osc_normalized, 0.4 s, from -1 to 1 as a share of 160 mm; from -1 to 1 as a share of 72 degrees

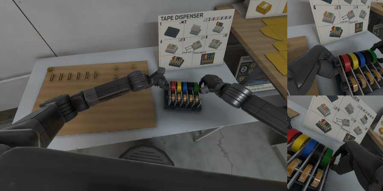R 479 -240 64, 19 14 -97, 98 4 20, 10, tips 15 30 124, 15 65 125, 7 44 68, -10 40 60, -21 40 54. L 471 -63 62, -6 -67 -74, -99 -5 12, 7, tips 17 -31 124, 15 -63 126, 7 -44 68, -10 -40 59, -21 -39 54. Base. Head 7 58. Camera 77 7 622, 50 7 -86, 12 -99 -1

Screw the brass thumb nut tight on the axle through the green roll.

[0.015, 0.000, 0.000, -0.012, 0.365, -0.001, 1.00, 0.000, 0.000, 0.000, 0.000, 0.000, 0.000, 0.000, 0.000, -0.020, 0.000, 0.006, -0.011, -0.003, 0.008, -0.018, -0.015, -0.004, 0.007, 0.021, -0.396, 0.002, 1.00, 0.000, 0.000, 0.000, 0.006, 0.007, 0.001, 0.001, -0.001, -0.020, 0.000, -0.005, -0.009, -0.008, -0.011, -0.018, 0.000, 0.000, 0.000, 0.000, 0.000]
